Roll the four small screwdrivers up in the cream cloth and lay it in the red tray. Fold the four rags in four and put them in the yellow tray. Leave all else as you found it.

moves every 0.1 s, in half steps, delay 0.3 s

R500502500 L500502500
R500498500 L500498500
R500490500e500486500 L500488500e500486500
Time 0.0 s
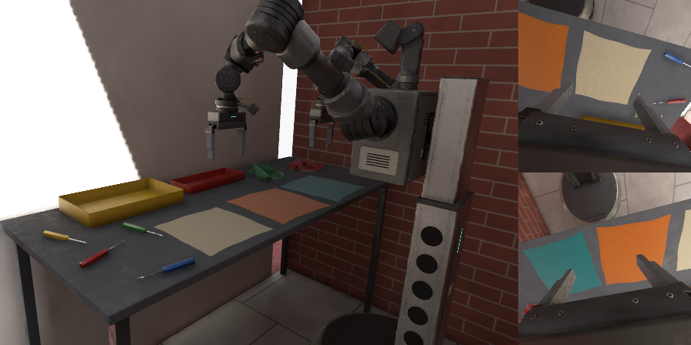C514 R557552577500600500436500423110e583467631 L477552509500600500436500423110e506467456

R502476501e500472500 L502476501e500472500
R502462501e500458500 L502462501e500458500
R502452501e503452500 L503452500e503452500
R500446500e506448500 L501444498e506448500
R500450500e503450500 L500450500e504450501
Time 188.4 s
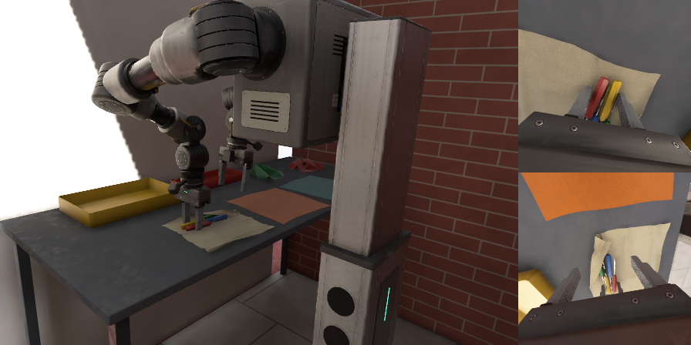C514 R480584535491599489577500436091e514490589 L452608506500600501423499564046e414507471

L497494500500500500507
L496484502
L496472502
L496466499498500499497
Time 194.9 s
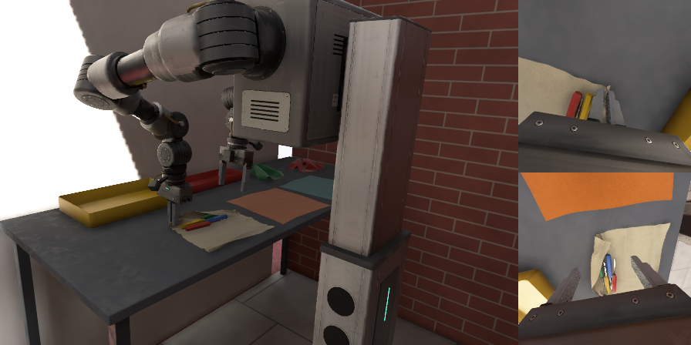C514 R480584535491599489577500436091e514490589 L438605504496600503423495564007e408503463

L511492491506500508500
L513492490506500508500
L512494489506500508500
L512496489506500508500
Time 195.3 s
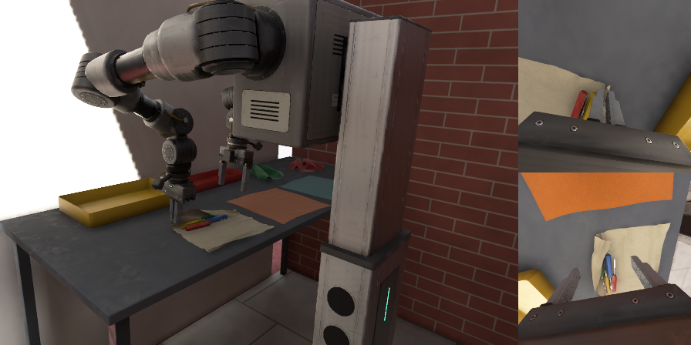C514 R480584534491599489577500436091e514490589 L440602503490599508424487563007e407502463

L513500488505500510500
L515502486505500510500
L513506488506500508500
L512506489506500508500
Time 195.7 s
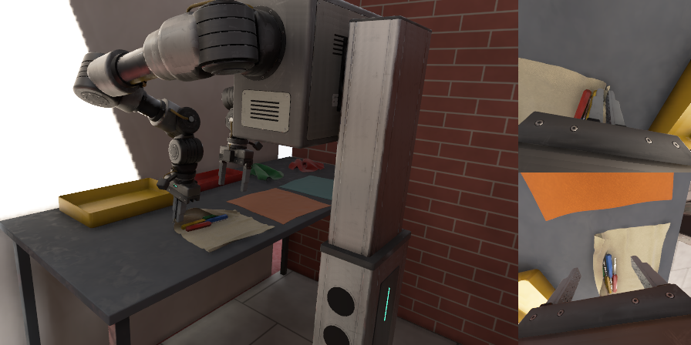C514 R480584534491599489577500436091e514490589 L443600500484598514425479563007e408502465

L513508488506500508500
L513508488506500508500
L512510489506500505500
L513510490505500504500
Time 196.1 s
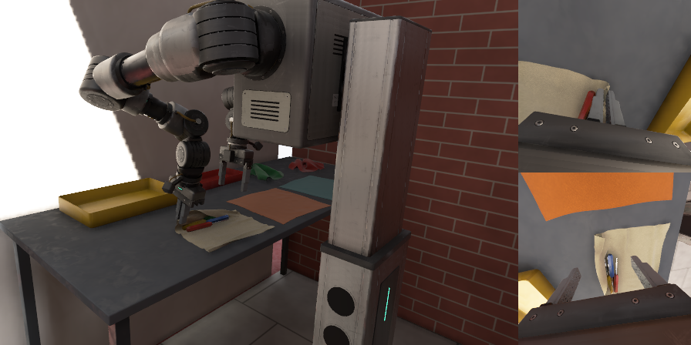C514 R480584534491599489577500436091e514490589 L445601498479596517426473562007e410504467

L511514491e515508513
L508516491500500503500
L505514494
L504510495
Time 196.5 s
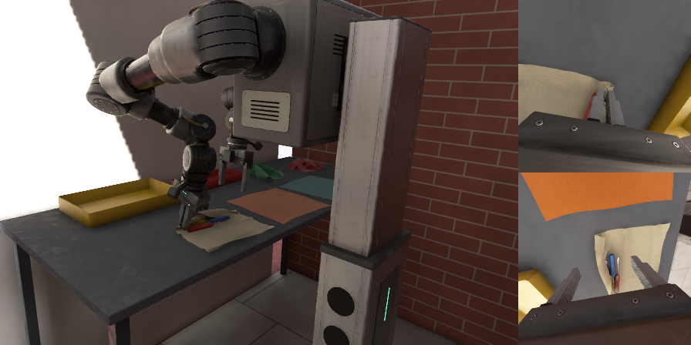C514 R480584534491599489577500436091e514490589 L448602496475595521427467561007e413507469

hold
L501504498
hold
hold
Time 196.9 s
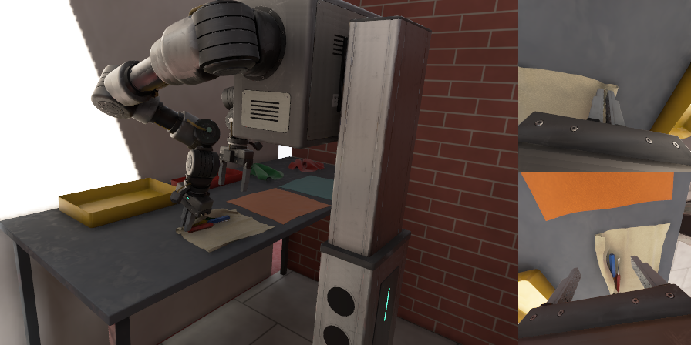C514 R480584535491599489577500436091e514490589 L449604495474594521428466561007e415508470

hold
hold
R493506499499500502490 L500502500501500498500
R484510500497500500471 L500502500501500496500
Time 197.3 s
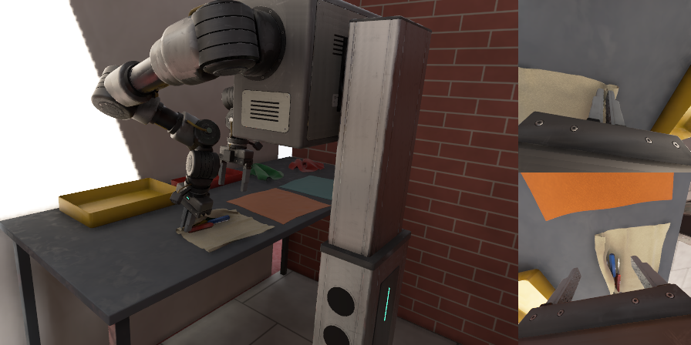C514 R480584534491599489577500436091e514490589 L449604494474594521428466561007e415509470

R473516501496500502500 L500502500501500493500
R466518500496502505460 L500500500501502493500
R462522501496502505469 L498500499501502493500
R463522500497500503467 L500500500499502492500
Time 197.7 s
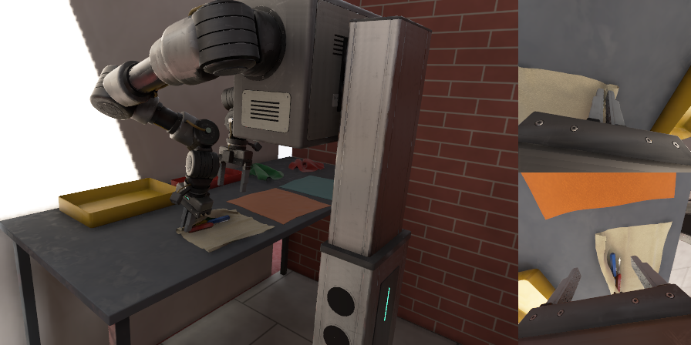C514 R478585535491599489577500436088e514491589 L449604494475594522427467560007e414509469

R463524500497500503500 L500500500499502492500
R466526500496500505485 L500500500501502490500
R474532499 L500502497499502489500
R484538497497500503496 L501502498498500487500
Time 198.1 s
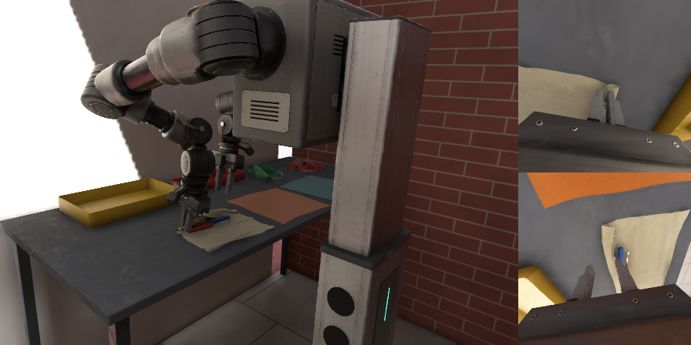C514 R471588535489598486577500436031e513495588 L449604494480596522426471561007e410508465

R491542495e494524489 L502502501496500489500
R495540496 L502500501498502490500
R498530496500500500500 L500500500498502493500
R500520497 L500502497500500494500
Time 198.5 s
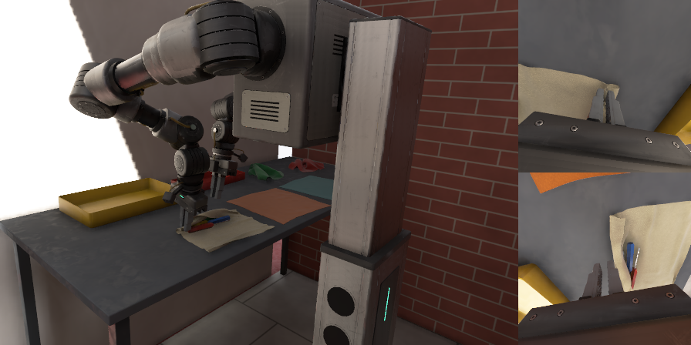C514 R466594534487598484577500436011e512500586 L449604494488597521425477562007e407508459

L500502500
R500504500500500500503
hold
hold
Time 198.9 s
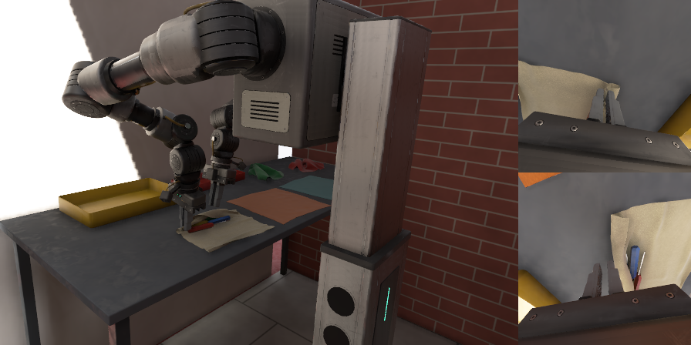C514 R465600534487598483577500436011e511503585 L449604494493598520424482563007e405507456

R500502500500500500495
hold
hold
hold
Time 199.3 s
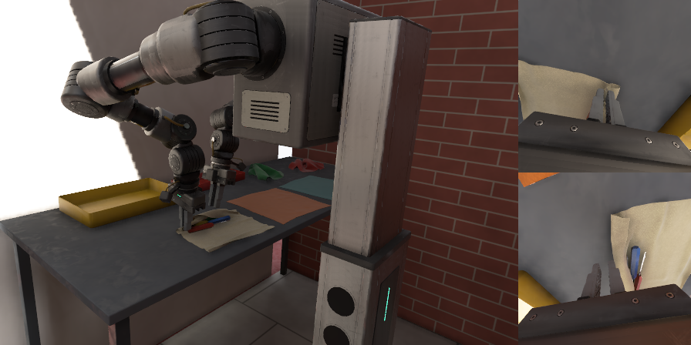C514 R465601534487598483577499436014e511504584 L449604494494598520424482563007e404507456

R504504498 L500502500498500499500
R508504494
R513504490 L501502498498500499500
R516504487 L501502498498500499500
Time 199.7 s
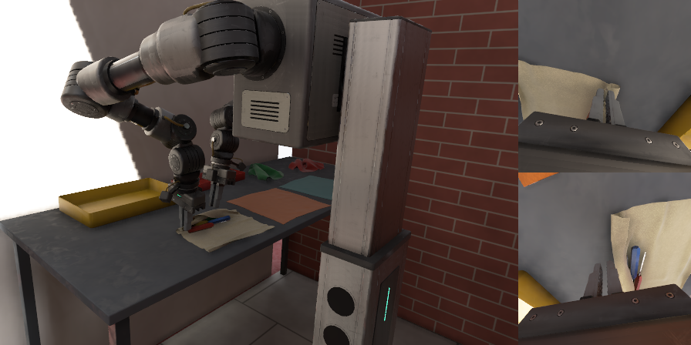C514 R465601534487598483577499436009e511504584 L449604494494598520424482563007e404507456

R517506486 L501502498
R517506486502500501500 L500502500497500497500
R517506486 L501502498
R516504487 L501502498497500497500
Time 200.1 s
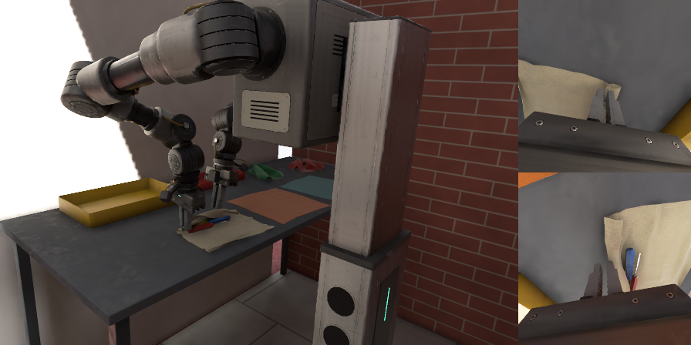C514 R467601532487598483577499436009e511504585 L449604494495598519424484563007e404507456

R516504487502500501500
R517504486 L501502498498502499500
R517506486503498503500 L503502497497502497500
R516504487503500503500 L503502497497500497500
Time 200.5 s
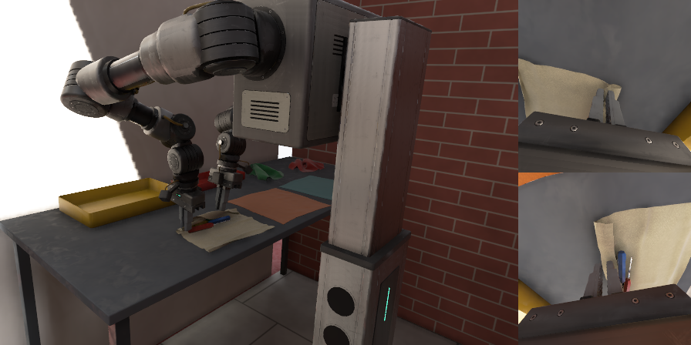C514 R471602529486598484577501436009e512506585 L450604494496599517424486563007e404507456

R515504486503500503500
R515504486503500503500 L503502500498500499500
R512504489e494496498
R508502494502500501500e496496499 L501502498498500499500
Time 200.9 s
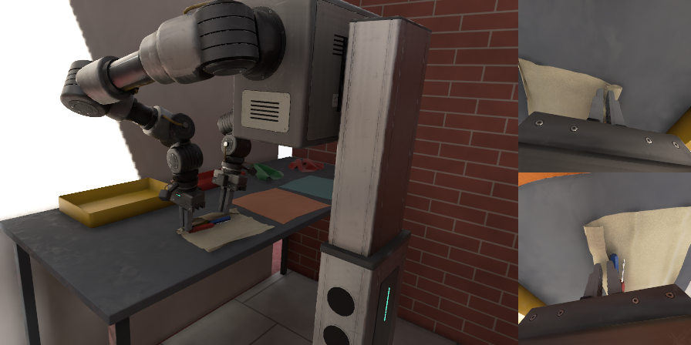C514 R474602526484598486577504436009e512508584 L450604493498599515424488564007e404507456

Re498498499
hold
hold
hold
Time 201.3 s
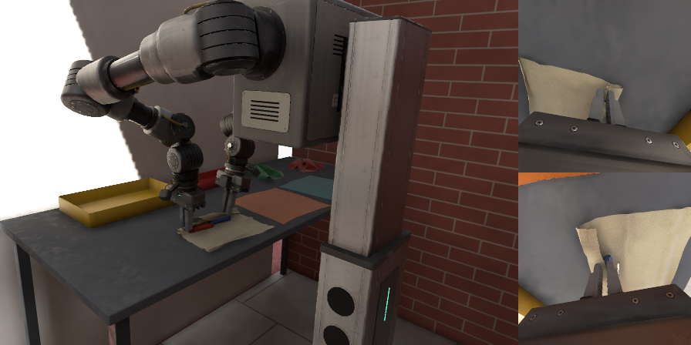C514 R476603524483598488577505436009e511508584 L450604493498599514424490564007e404507456

hold
R501502498 L501504498498500499500
L503504500500500497504
R501502498499500502500 L503504500500500497500
R501502498 L501504498500500497509
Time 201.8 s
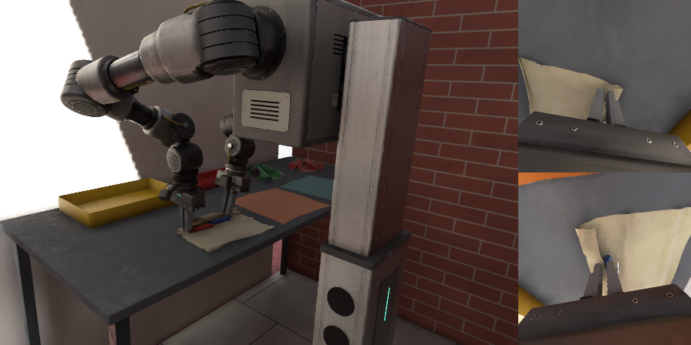C514 R476603524483598488577505436009e512508583 L450604493499599514424490564007e404506456

R503502497 L501506498497500497500
hold
L503504500498500499500
hold
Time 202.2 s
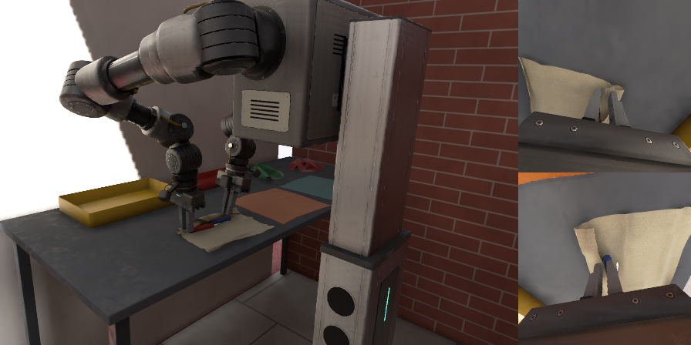C514 R476603524482598487577505436009e512508584 L451605493501599513424492564016e404507455

hold
L500502500
hold
hold
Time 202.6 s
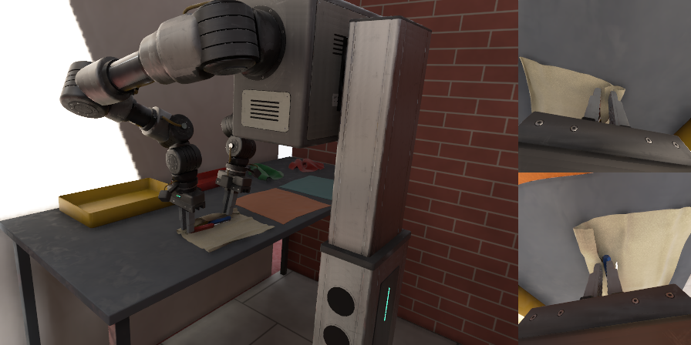C514 R477603524482598487577505436009e512508584 L451605493501599512424493564016e404507455

R504504498 L504504495
R508504494 L511508491500500497500
R513504490 L517512486497500495500
R516504487 L521512481497498495500
R519508484498500496500 L523510480495498496500
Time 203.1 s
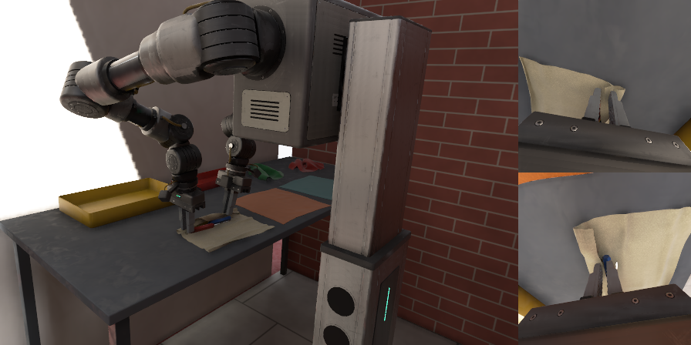C514 R477603524482598487577505436009e512509584 L451605493501599512424493564016e404507455

R519510484495500493503 L523506480494500495503
R515502489495500493500 L519494484
R511490494498500496506 L511482491497500497505
R507482498501500496500 L505472497e497470513
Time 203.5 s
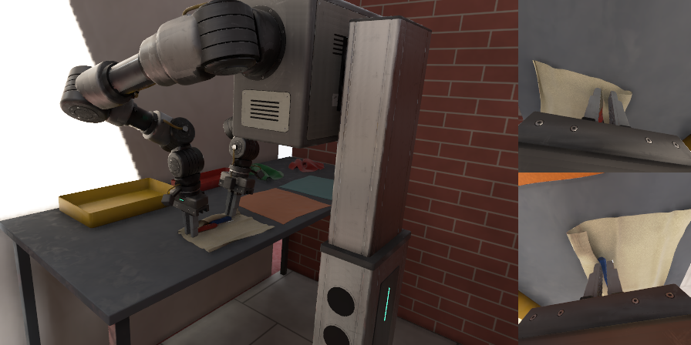C514 R480604521484598486577504436009e512511583 L456607489505599510423497564016e405510455

R506478500503500497503 L503470500
R506476500 L503470500499500502500
R510478501503500497504e486472498 L503472497499500502506
R517482496504500495500 L508474494
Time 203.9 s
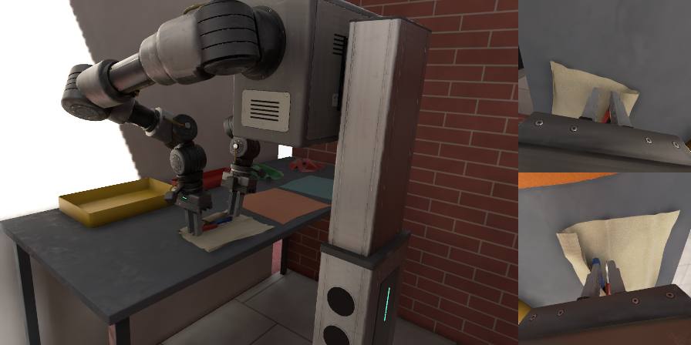C514 R482602520487598485577501436015e511509583 L458604487507599508423500564021e404508456

R521484494505498497503 L512480489497500500500
R528490492505498497500 L515486486496500502500
R529494494507500495503 L519494484497500503504
R532498493505500494500 L522498484497500503500
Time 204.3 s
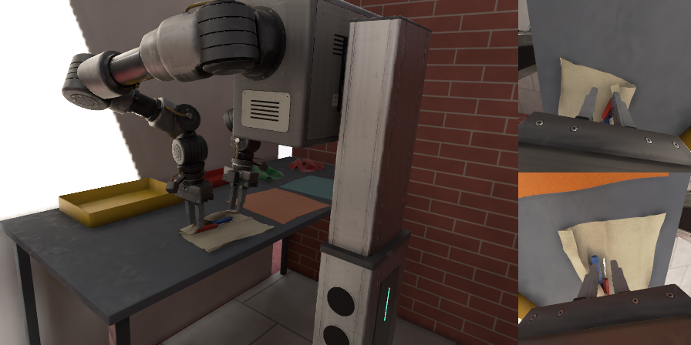C514 R484597520489599487577500436022e509504582 L459597487506600507423500564027e404503458

R531500492505500494503 L523500483499500502503
R531502492505500494500 L520502483497500500500
R531504492508500494504 L521504481496500502500
R531502492507500495500 L520502483
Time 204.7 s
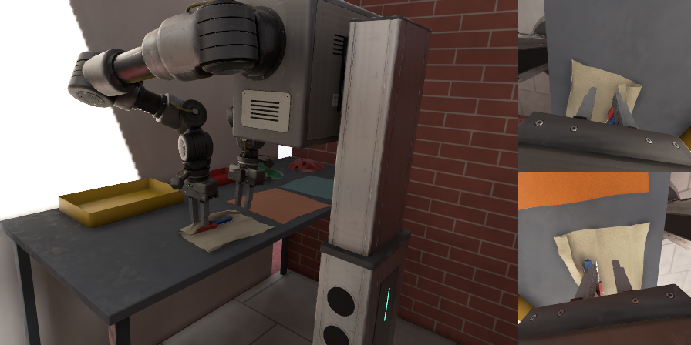C514 R490595518492599491577501436028e505503580 L462595484504600506423500564031e406502462

R531502492507500495500 L522502484
R524502494 L515502489499500502500
R515502495503500497500 L509502492499500502503
L504502495
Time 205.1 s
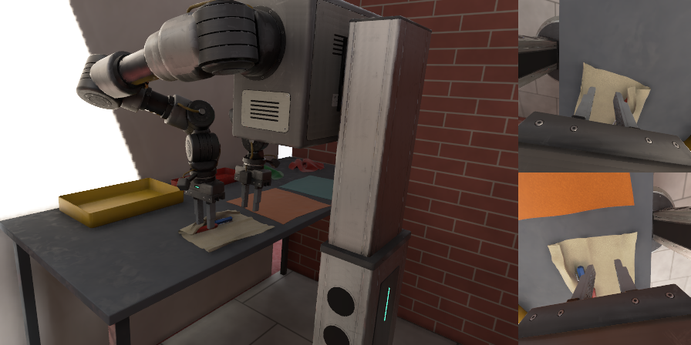C514 R496595516496600495577500436035e501503576 L466595480503600504423500564034e409503466

L501502498
hold
hold
hold
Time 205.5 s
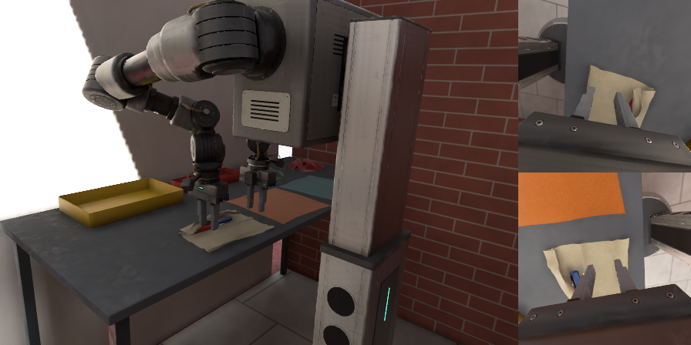C514 R500595515498600497577500436035e499504574 L468595478503600503423500564037e411504468

hold
R488504508497500503506 L489502509501500498505
R476504519492500506517 L479502521503500497516
R461504530487500510500 L463500537507500495500
R449506538484500513520e573496568 L455500546509500492515
R442506543481502516500e580498564 L447500549511500491500
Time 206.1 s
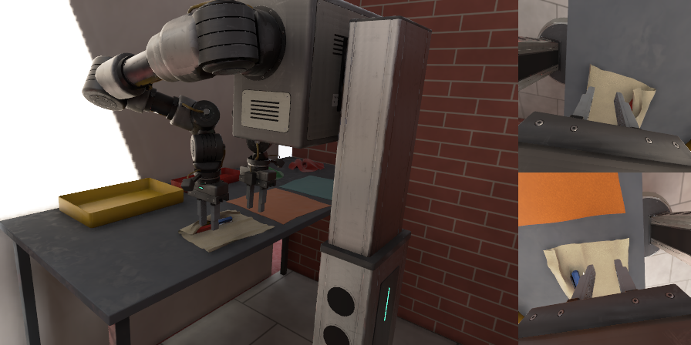C514 R499595516497600497577500436035e500504575 L468595479503600503423500564037e410503467

R439504543481502516512 L447500549512500492511
R441504541481500516500 L447498549512500492500e475488455
R442504543481500516511 L448498551512500492511e479488460
R444504544480500517500 L448500551511500491500
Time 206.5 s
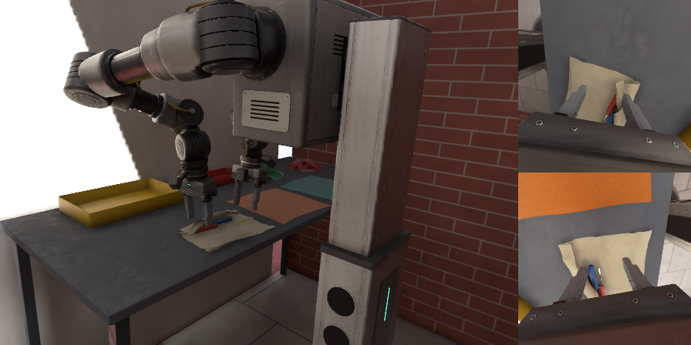C514 R490596523489599487577500436063e513504586 L460595487508599508423501564064e404502457

R445502542481500516503 L450500549509500492504
R457502532487500512500 L462500535508500494500
R473502519492500509500 L476500522
R489502506496500505500 L491502508
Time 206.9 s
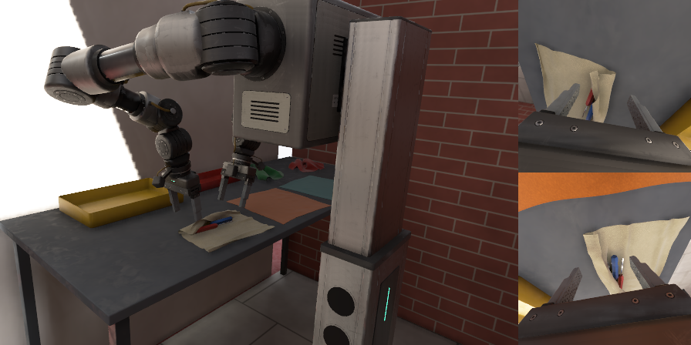C514 R476596533477593472577500436090e530506595 L448594499514598517423500564091e398500448

hold
hold
L500502500
hold
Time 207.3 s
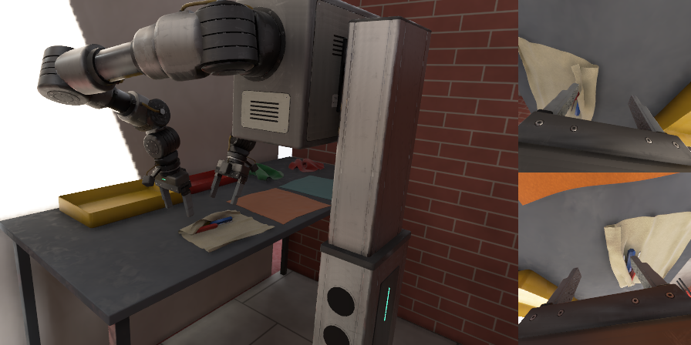C514 R471596537473591468577500436090e532507596 L443594503516597519423500564091e398500446

R503504497503500497492 L503502497500500500491
R510504495505500494500 L509504489497500503500
R521506491511500491475 L518508482495500506474
R529508491515500489500 L525510474492502506500
R533510489517500486476 L529510469491500508480
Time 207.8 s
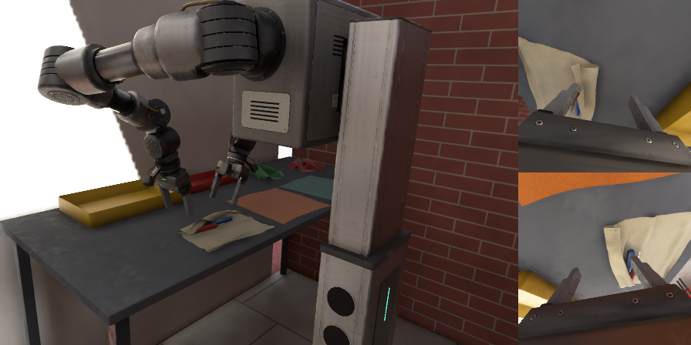C514 R472597536474591468577500436090e532507596 L444594502516597519423500564087e398500446

R535510488519500484500 L532512466489500509500
R537510487520500483480e446486474 L533512465488500511481e522498542
R536510489519500484500e444486470 L532512466488500508500e523498544
R536508489519500484481 L530512468488500508481
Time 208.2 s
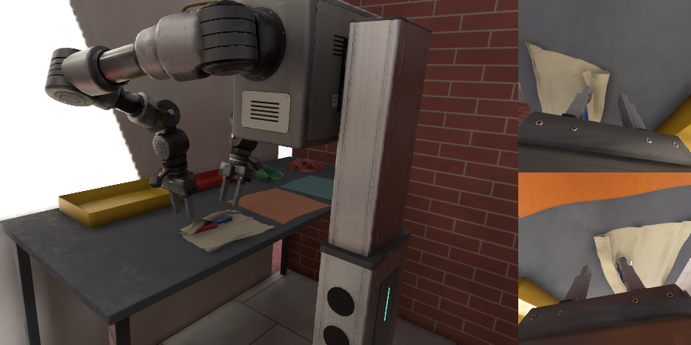C514 R478598534482596478577500436047e527505594 L449595497511598514423500564047e399501450

R537510487519500484500 L532514466489500509500
R532512491519500484490 L529516469489502509490
R526520491516500487500 L525524474491500508500
R518530494511500491500 L517534483493500505500
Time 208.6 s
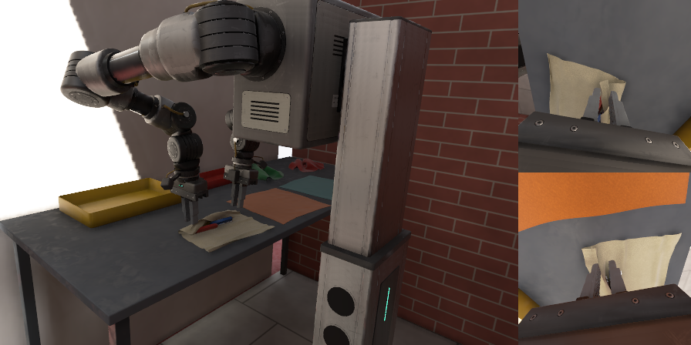C514 R485599532492599490577500436014e516503588 L455598490505600506423500564014e404502458

R510536498 L507542492
R503534500501500498500 L501540498
R500526500 L500530500
R500514500 L500516500
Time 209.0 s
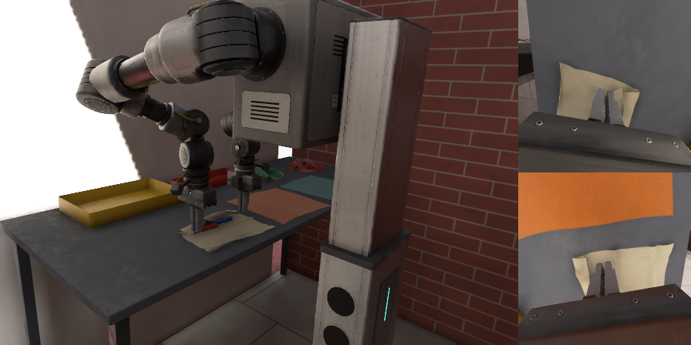C514 R490604530500600500577500436003e508505581 L459603486500600501423500564005e409506464

R501508498
hold
R500502500 L500502500
hold
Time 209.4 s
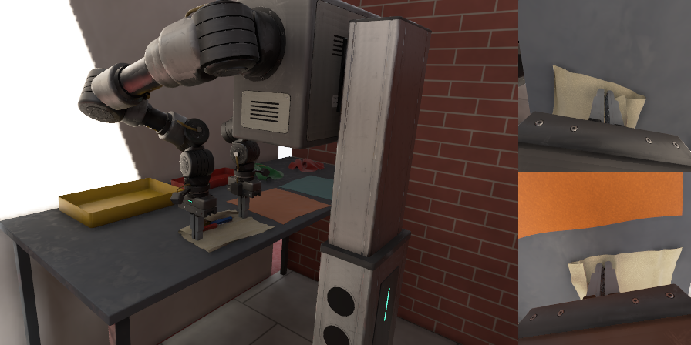C514 R490608530500600500577500436003e508509580 L459608486500600500424500564005e410510463

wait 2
R497502503 L496502505
R492502506 L491502508
R488502511 L484502513
R485502514 L480502514
R484502515 L480502517
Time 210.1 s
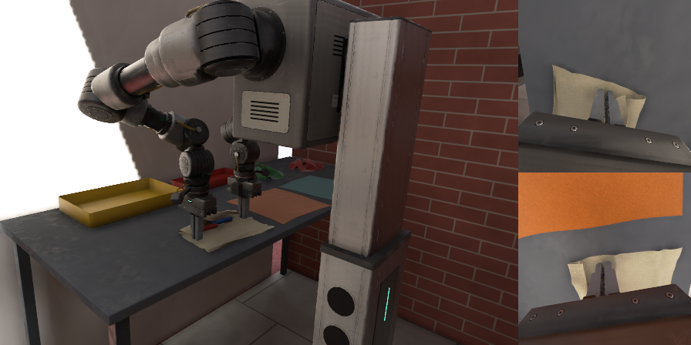C514 R490608530500600500577500436003e508509580 L459608486500600500424500564005e410510463

R483500514 L479502519
R483500514 L479502519
R483502514 L477502517
R483502514 L478502516
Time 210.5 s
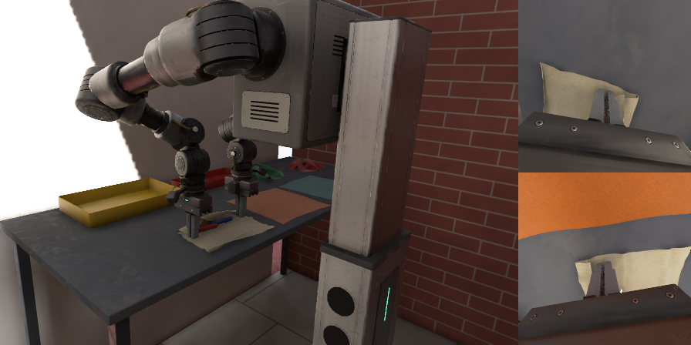C514 R487608533500600500577500436003e509508581 L455608489500600500423500564005e409509462

R483502514 L477502517e496484502
R483502514 L478502516e497484503
R484502515 L477502517e499490502
R484502515 L479502519
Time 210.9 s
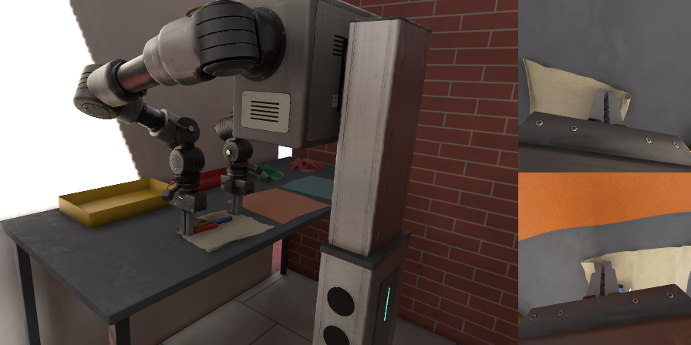C514 R483608536501600500577500436003e509507582 L451608492500600500423500564005e408508462

R484500515 L479502519500498500497
R488502511 L484502513
R492502506 L492502506
L496502502500500500506
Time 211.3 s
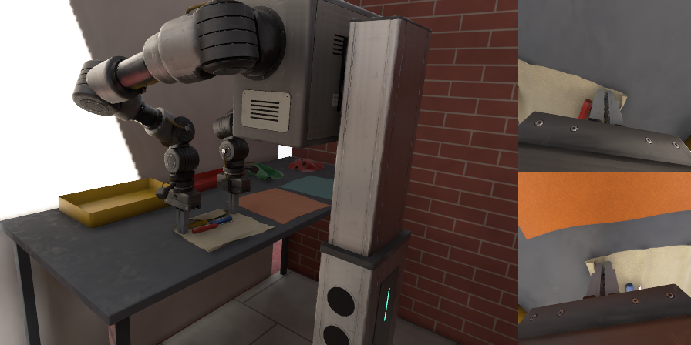C514 R480608539500600500577500436003e509506582 L447608496500600500424500564005e408506462

hold
hold
R500502500
hold
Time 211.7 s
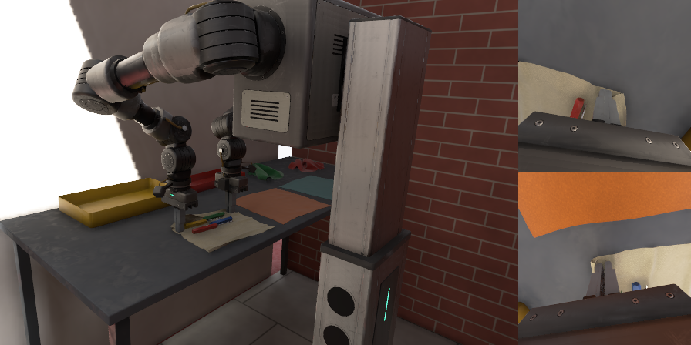C514 R478608541500600500577500436003e509506582 L444608498500600500423500564000e407506462

hold
hold
R497502503 L496502505
R492502506 L491502508
R487502512 L485502514
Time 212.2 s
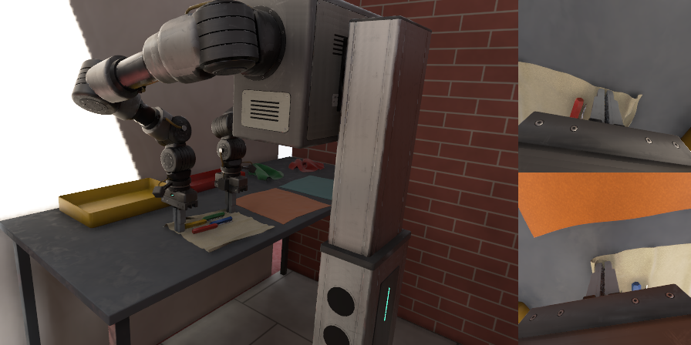C514 R478608541500600500577500436003e509506582 L444608498500600500423500564003e407506462

R481502516 L481502516
R480502517499500502500 L480502517
R480502517e496486502 L477502517
R482502518e494486500 L477502517
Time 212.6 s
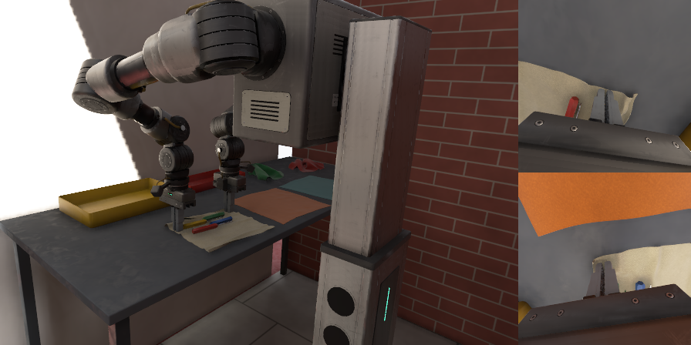C514 R476608542500600500577500436003e509506582 L442608500500600500423500564003e407505462

R482502518e494492498 L478500516
R480502517e498498499 L480500517
R480502517 L479502519
R481502516 L479502519
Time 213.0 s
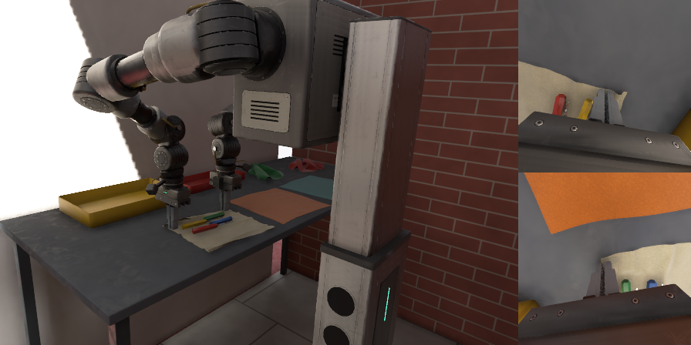C514 R472608546500600499577500436003e508504582 L437608504500600500423500564003e408504463

R480502517 L478502516
R480502517 L480502517
R483500517502498501505 L480502517502502501505
R484496515 L483496517
